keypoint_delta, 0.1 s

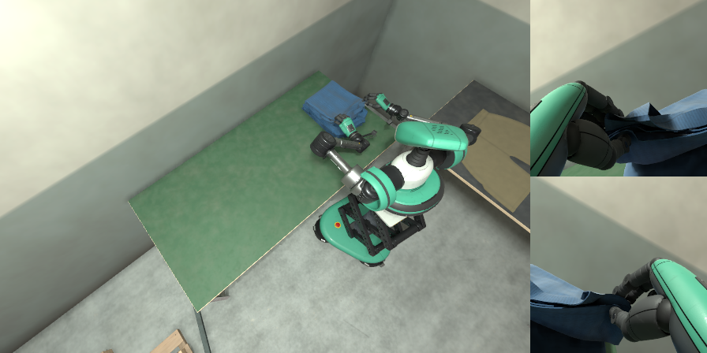R 562 1227 1050, -67 59 46, -39 -80 45, 0, tips 15 45 122, 22 61 127, 4 61 127, -12 51 122, -27 52 109. L 399 1232 928, -31 58 75, 38 80 -47, 5, tips 17 -40 122, 21 -59 125, 4 -60 125, -12 -65 121, -27 -57 110. Base. Camera 1366, -4 91 42, 100 4 0

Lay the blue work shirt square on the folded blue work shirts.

R500501499499497503502504498t503519491i498480492m501488494r500500500l500500500 L500501499498497503502505498t500494498i500506498m500503499r500500500l500500500
